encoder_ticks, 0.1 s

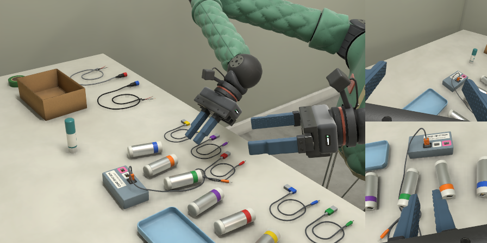R joints 104 16 -97 123 -132 64 79, 619 241 92, 58 50 -63, 67 -74 3, 20. L joints 59 125 -50 141 53 -16 -130, 518 533 276, 97 -12 -22, -16 -97 -18, 110. Torso joints 484. Camera 633 1162 651, 1 -87 -49, -100 -3 2
3227,2227,947,3444,551,2780,2944,20,2723,3474,1484,3653,2651,1865,572,110,484

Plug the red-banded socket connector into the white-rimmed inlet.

3260,2258,955,3496,681,2783,2892,20,2723,3474,1484,3653,2651,1865,572,110,483
